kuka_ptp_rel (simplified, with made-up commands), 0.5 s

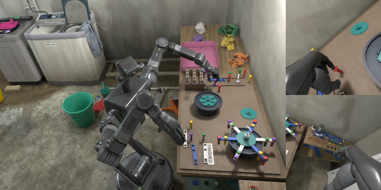R joints 124 47 -63 91 -94 113 -137, 431 -258 501, 0 0 -100, 100 0 0, 96, tips 15 -12 123, 21 106 124, 4 106 125, -13 107 122, -28 104 102. L joints 40 110 -54 101 87 -36 25, 370 607 150, 3 1 -100, -94 -34 -3, 17, tips 15 -24 124, 15 -70 126, 7 -43 74, -10 -40 66, -21 -39 59. Torso joints 283. Base. Camera 749 -856 1352, -44 61 -66, 86 50 -12

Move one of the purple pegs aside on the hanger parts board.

R: PTP_REL {A1 -0.02, A2 0.09, A3 0.02, A4 0.01, A5 0.01, A6 -0.02, A7 -0.06}
L: PTP_REL {A1 -3.43, A2 -5.38, A3 1.35, A4 -12.94, A5 -6.75, A6 -4.94, A7 13.84}
L: GRIP(17.2)
